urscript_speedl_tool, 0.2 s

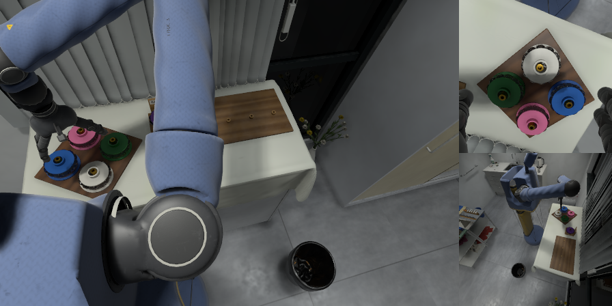R -449 742 463, -4 100 8, -85 1 -52, 152, tips 0 -93 177, 15 90 178, -15 91 178. Base. Camera 1908, 6 86 51, 100 -7 0

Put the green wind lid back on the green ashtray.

speedl(in_tool([0.010, 0.011, -0.018, 0.00, 0.00, 0.00]), a=5)
rq_move(0)
set_thumb([0.000, 0.000, 0.000])
set_index([0.000, 0.000, 0.000])
set_middle([0.000, 0.000, 0.000])
set_base([0.000, 0.000, 0.00])
